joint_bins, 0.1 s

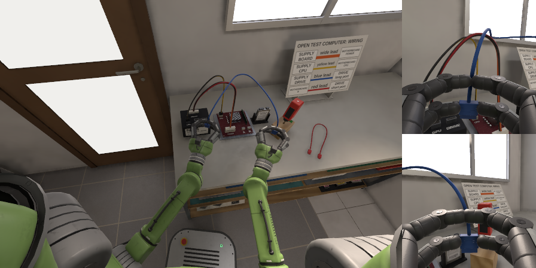R joints -8 -34 24 104 62 36 5, 526 -257 1070, 90 -36 23, -37 -93 -1, 0, tips 19 -9 129, 18 0 130, -18 17 130, -18 -18 130. L joints -33 -22 14 107 76 26 -3, 537 19 1070, 97 -17 19, -17 -98 0, 0, tips 18 9 131, 18 -5 132, -18 -18 130, -18 18 130. Torso joints 752. Base. Camera 104 7 1589, 58 5 -81, 9 -100 0

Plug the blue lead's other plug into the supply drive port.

128 128 128 128 128 128 128 0 128 128 128 128 128 128 128 128 128 128 128 128 128 128 128 128 128 128 128 0 128 128 128 128 128 128 128 128 128 128 128 128 128 128 125 129
